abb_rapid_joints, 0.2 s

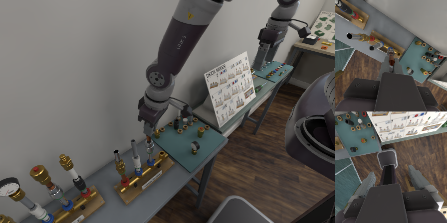R joints -13 2 18 126 0 34 13, 327 -125 383, 0 0 -100, 0 -100 0, 94. L joints 23 23 39 92 2 13 -5, 446 351 260, 20 8 -98, 34 -94 0, 14. Torso joints 945. Base. Camera 124 585 677, 54 -53 -65, -69 -72 1
T_ROB_R: MoveAbsJ [-13.4,2.4,18.2,125.8,0.0,33.6,13.4], vmax, fine, tool0;
T_ROB_R: g_MoveTo 94.0;
T_ROB_L: MoveAbsJ [23.1,23.0,39.2,91.9,2.3,13.3,-5.3], vmax, fine, tool0;
T_ROB_L: g_MoveTo 14.0;
Set_torso [944.7];
Set_base [0.0,0.0,0.0];

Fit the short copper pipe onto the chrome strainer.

T_ROB_R: MoveAbsJ [-13.4,2.3,18.3,125.9,0.0,33.6,13.5], vmax, fine, tool0;
T_ROB_L: MoveAbsJ [23.2,24.0,39.7,91.4,2.6,12.0,-5.7], vmax, fine, tool0;
T_ROB_L: g_MoveTo 0.0;
Set_base [0.1,0.0,0.0];
